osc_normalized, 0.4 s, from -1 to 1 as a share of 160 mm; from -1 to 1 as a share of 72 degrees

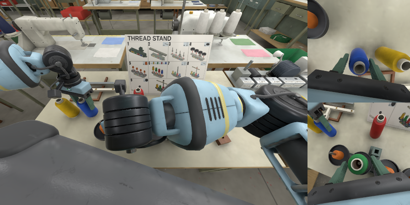R 340 157 896, 34 37 -86, 74 -68 0, 70. L 379 400 836, -17 -1 -98, -4 100 0, 59. Base. Head 17 53. Camera 210 22 1220, 57 17 -80, 29 -96 0

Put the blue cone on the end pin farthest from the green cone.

[0.000, 0.000, 0.018, 0.000, 0.000, 0.000, -0.27, 0.000, -0.004, 0.016, 0.000, 0.000, 0.000, 0.37, 0.000, 0.000, 0.000, 0.000, 0.000]
